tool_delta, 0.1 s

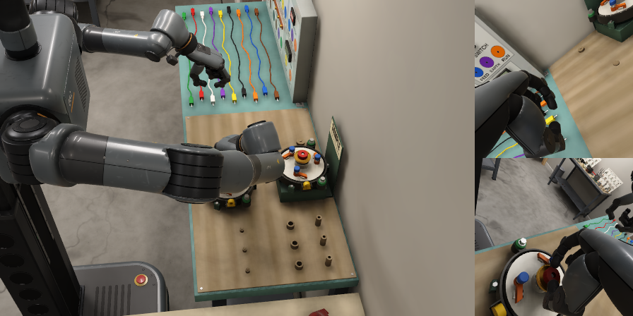R -13 1076 939, 1 100 0, -58 1 81, 9, tips 17 28 107, 25 63 109, 6 45 64, -13 42 57. L -67 1032 1221, 0 100 0, -99 0 -11, 9, tips 17 -28 108, 25 -64 109, 6 -44 75, -13 -40 66. Base. Camera 1148, 1 74 67, 100 -1 0

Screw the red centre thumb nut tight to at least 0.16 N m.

R500499501500500555491t501511496i499488494m500500500r500499501 L499499499500500500499t500500500i500500500m500500500r500500500 B500500500
